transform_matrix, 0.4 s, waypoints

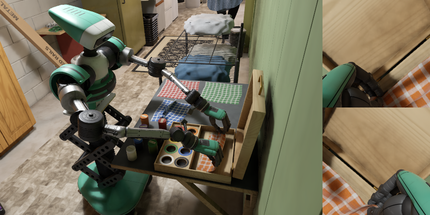R 727 -263 63, 30 9 -95, 94 15 31, 0, tips 15 37 126, 21 50 126, 4 50 127, -13 47 122, -27 49 109. L 735 -71 61, 29 -9 -95, -94 18 -31, 0, tips 14 -42 122, 21 -57 125, 5 -58 125, -12 -53 122, -27 -55 109. Base. Camera 777 -1036 837, -28 79 -55, 96 28 -8
right matrix: -0.173 0.939 0.299 0.727 0.984 0.152 0.090 -0.263 0.039 0.310 -0.950 0.063; gripper: 0.000; thumb: 0.015 0.037 0.126; index: 0.021 0.050 0.126; middle: 0.004 0.050 0.127; ring: -0.013 0.047 0.122; little: -0.027 0.049 0.109
left matrix: -0.198 -0.935 0.294 0.735 -0.980 0.180 -0.086 -0.071 0.027 -0.305 -0.952 0.061; gripper: 0.000; thumb: 0.014 -0.042 0.122; index: 0.021 -0.057 0.125; middle: 0.005 -0.058 0.125; ring: -0.012 -0.053 0.122; little: -0.027 -0.055 0.109
base: 0.000 0.000 0.000

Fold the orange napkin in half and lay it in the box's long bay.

right matrix: -0.171 0.937 0.304 0.743 0.985 0.152 0.086 -0.264 0.035 0.314 -0.949 0.049; thumb: 0.016 0.052 0.121; index: 0.020 0.042 0.122; middle: 0.004 0.045 0.124
left matrix: -0.197 -0.932 0.305 0.752 -0.980 0.179 -0.088 -0.070 0.028 -0.317 -0.948 0.048; gripper: 0.001; thumb: 0.015 -0.046 0.121; index: 0.020 -0.054 0.124; middle: 0.005 -0.056 0.124; ring: -0.012 -0.054 0.122
base: 0.000 0.000 0.001
